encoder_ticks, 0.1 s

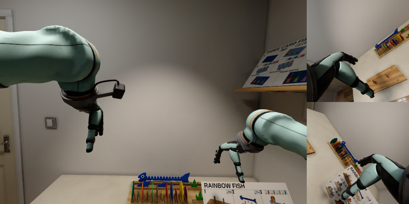R joints 66 98 -28 111 121 -98 66, 458 -364 1202, 0 0 -100, 100 0 0, 81, tips 13 -10 103, 18 89 104, 3 90 105. L joints 141 53 -87 89 136 -105 99, 466 51 1333, 0 0 -100, -100 0 0, 81, tips 13 10 103, 18 -89 104, 3 -90 105. Torso joints 262. Base. Head -14 -2. Camera 142 -23 1455, 97 -23 -8, -23 -97 2
2797,3160,1727,3312,3424,931,2801,81,13,-10,103,18,89,104,3,90,105,3653,2649,1059,3058,3592,851,3175,81,13,10,103,18,-89,104,3,-90,105,262,0,0,2048,1894,2030

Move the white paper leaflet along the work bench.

2796,3159,1727,3308,3423,932,2798,81,13,-10,103,18,89,104,3,90,105,3653,2644,1059,3053,3592,850,3173,81,13,10,103,18,-89,104,3,-90,105,262,2,-2,2046,1894,2030
